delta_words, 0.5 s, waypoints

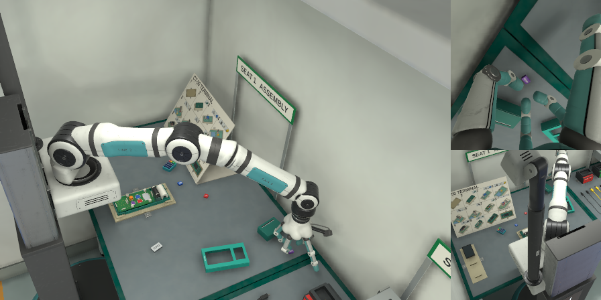R 314 1144 877, -1 100 0, -96 -1 -27, 26, tips 0 -21 132, 113 -36 129, 13 17 132, -12 17 133, -113 -37 129. Base. Camera 1182, 5 64 77, 100 -7 0

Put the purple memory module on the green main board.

R right 1 down 34 tipaway 0 open 1t500500500i500500500m500500500r500500500l500500500
